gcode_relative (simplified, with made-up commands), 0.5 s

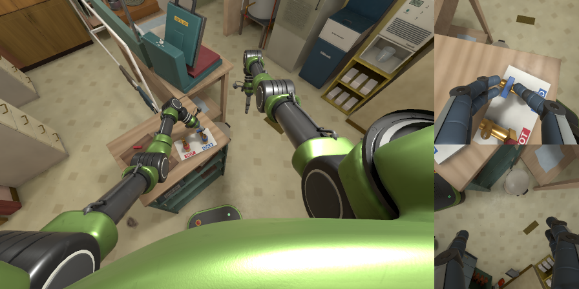R 690 -328 202, 10 -2 -100, 97 -21 10, 126, tips 0 -75 146, 12 74 147, -12 74 147. L 641 -39 115, 29 -33 -90, -82 -56 -6, 22, tips 0 20 145, 12 -19 146, -12 -19 146. Base. Camera 98 -16 956, 42 -10 -90, -23 -97 0

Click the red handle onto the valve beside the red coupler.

T1 G91 G1 X-0.4 Y0.4 Z0.3
T2 G91 G1 X0.0 Y-0.1 Z-0.1 A-6.6 B14.4 C31.8 S21.7
